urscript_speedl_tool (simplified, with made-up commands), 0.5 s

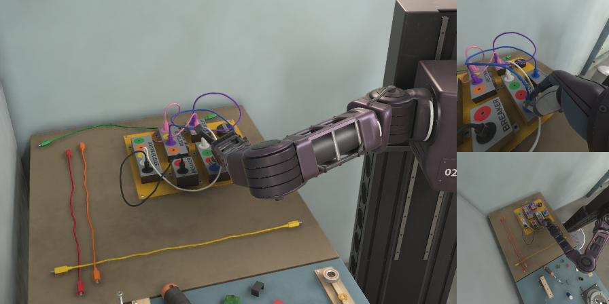R -39 781 1154, -50 78 38, 63 2 78, 0, tips 17 32 103, 13 49 105, 6 38 53, -9 36 47, -18 35 43. Base. Camera 829, -1 55 84, 100 1 0

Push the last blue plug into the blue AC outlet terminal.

speedl(in_tool([-0.004, 0.002, 0.003, 0.13, -0.02, -0.16]), a=5)
rq_move(255)
set_thumb([0.000, 0.000, 0.000])
set_index([0.000, 0.000, 0.000])
set_middle([0.000, 0.000, 0.000])
set_ring([0.000, 0.000, 0.000])
set_little([0.000, 0.000, 0.000])
set_base([0.000, 0.000, 0.000])
